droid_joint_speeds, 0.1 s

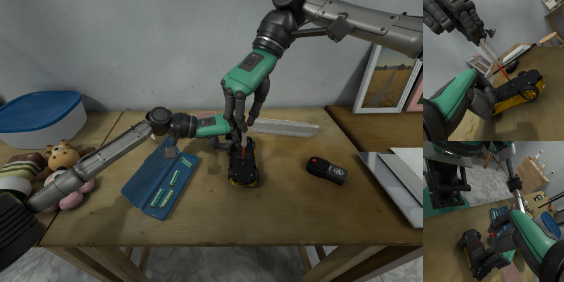R joints 117 21 -90 64 133 -95 -81, 548 -35 179, -3 -4 -100, -63 78 -1, 9, tips 15 35 124, 24 59 125, 7 60 125, -10 42 56, -22 41 51. L joints 69 31 -55 81 118 -48 -67, 605 -29 51, 11 -58 -81, -12 80 -59, 0, tips 21 -44 80, 17 -50 125, 6 -44 75, -10 -40 66, -22 -38 60. Torso joints 120. Base. Head 5 25. Camera 223 8 416, 74 7 -67, 8 -100 -2

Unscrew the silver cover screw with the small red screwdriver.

[0.00, 0.00, 0.00, 0.00, 0.00, 0.00, 0.00, 0.88, -0.001, -0.018, 0.000, 0.000, 0.000, 0.000, 0.000, 0.000, 0.000, 0.000, -0.014, -0.006, 0.009, -0.013, 0.033, 0.00, 0.00, 0.00, 0.00, 0.00, 0.00, 0.00, 1.00, 0.000, 0.000, 0.000, 0.000, 0.000, 0.000, 0.000, 0.000, 0.000, 0.000, 0.000, 0.000, 0.000, 0.000, 0.000, 0.000, 0.000, 0.000, 0.00, 0.00, 0.00]
